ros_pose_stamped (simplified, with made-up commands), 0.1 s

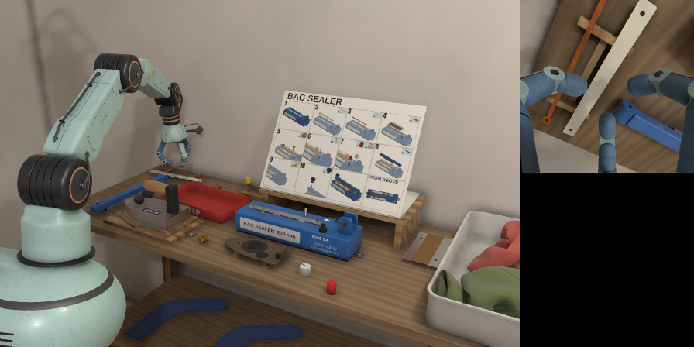R 623 69 63, 6 -8 -100, -99 13 -7, 42, tips 0 -29 133, 25 14 132, -25 14 132. Base. Camera -871 -800 665, 88 33 -35, 35 -94 -1
pose: {position: {x: 0.6227, y: 0.0688, z: 0.0631}, orientation: {x: 0.657, y: -0.752, z: 0.049, w: 0.004}}
gripper: {position: 0.0418}
thumb: {thumb_x: 0.0000, thumb_y: -0.0294, thumb_z: 0.1325}
index: {index_x: 0.0249, index_y: 0.0142, index_z: 0.1324}
middle: {middle_x: -0.0249, middle_y: 0.0142, middle_z: 0.1324}
base: {forward: 0.0000, left: 0.0000, turn_left: 0.000}

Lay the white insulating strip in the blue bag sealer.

pose: {position: {x: 0.6214, y: 0.0810, z: 0.0320}, orientation: {x: 0.656, y: -0.753, z: 0.049, w: 0.003}}
gripper: {position: 0.0419}
thumb: {thumb_x: 0.0000, thumb_y: -0.0293, thumb_z: 0.1325}
index: {index_x: 0.0252, index_y: 0.0143, index_z: 0.1325}
middle: {middle_x: -0.0252, middle_y: 0.0143, middle_z: 0.1325}
